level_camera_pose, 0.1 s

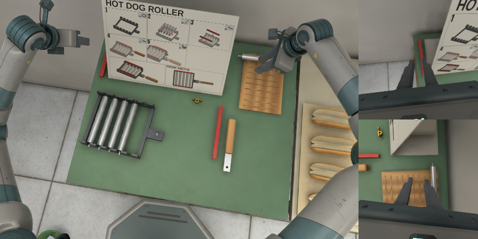R 272 963 491, -30 94 15, 35 -4 94, 33. L -322 896 542, 22 87 45, 97 -17 -15, 23. Base. Camera 1911, -1 96 30, 100 1 0
R568741373470594515535496594033 L419724386522587545597483485023 B500500500

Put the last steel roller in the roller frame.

R577743385469594511519495598033
